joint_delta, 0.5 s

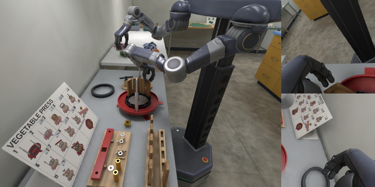R joints 94 69 -62 112 82 -86 -4, 397 -380 361, 0 0 -100, 97 26 0, 27, tips 15 26 125, 24 68 126, 6 68 125, -10 41 66, -21 39 60. L joints -23 66 -68 52 94 -100 -101, 311 -159 194, -1 2 -100, 99 10 -1, 21, tips 15 -28 125, 24 -65 126, 6 -64 125, -10 -41 58, -22 -40 53. Torso joints 638. Base. Camera 755 598 666, -38 -74 -55, -89 45 1

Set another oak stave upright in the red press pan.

R500501500501500500501501t500500500m500500500r500500500l501500499 L593498499620519512621502t500500500i500498500m500499500r500501505l500500504 B500500500
